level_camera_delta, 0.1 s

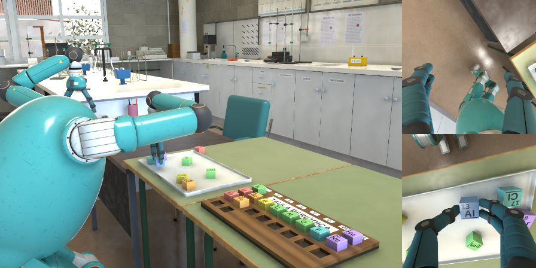R -176 443 1471, 1 100 1, -35 0 94, 31, tips 0 -23 145, 12 24 146, -12 24 147. L -549 273 1696, -1 100 0, 97 1 -25, 126, tips 0 75 145, 12 -74 147, -12 -74 147. Base. Camera 1251, -1 23 97, 100 2 0

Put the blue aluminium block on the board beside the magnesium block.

R500480499500500500485t500504499i500496499m500497499 L500500500
